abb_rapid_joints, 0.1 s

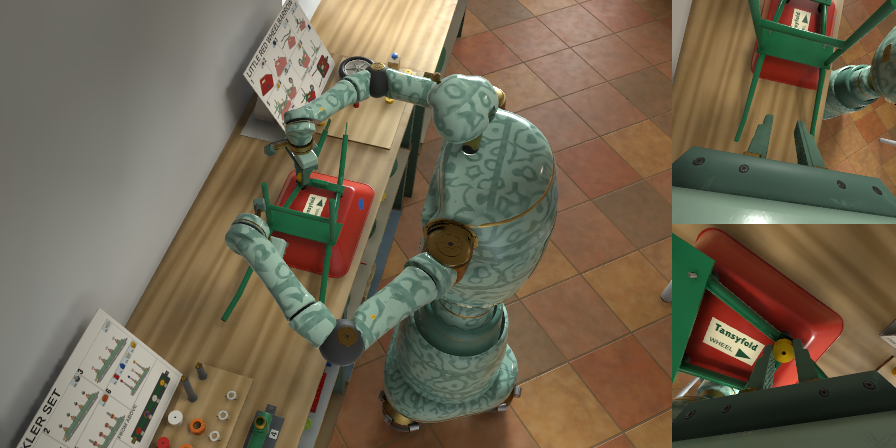R joints 91 17 -80 85 -139 120 -20, 522 -54 956, 0 0 -100, 73 -69 0, 26. L joints 104 66 -77 99 -102 113 -89, 474 296 1085, 0 -42 -91, -100 0 0, 30. Torso joints 291. Base. Camera 63 1087 2391, 18 -57 -80, -95 -30 0
T_ROB_R: MoveAbsJ [91.3,17.1,-79.8,85.2,-139.0,119.7,-20.4], vmax, fine, tool0;
T_ROB_R: g_MoveTo 26.1;
T_ROB_L: MoveAbsJ [104.0,65.8,-77.0,99.1,-101.6,112.6,-89.4], vmax, fine, tool0;
T_ROB_L: g_MoveTo 30.5;
Set_torso [291.0];
Set_base [0.0,0.0,0.0];

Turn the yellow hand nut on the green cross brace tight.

T_ROB_R: MoveAbsJ [90.9,16.8,-79.2,84.7,-139.9,120.4,-14.9], vmax, fine, tool0;
T_ROB_R: g_MoveTo 0.0;
T_ROB_L: MoveAbsJ [103.9,65.8,-77.0,99.0,-101.6,112.6,-89.5], vmax, fine, tool0;
Set_base [0.0,-0.2,0.0];
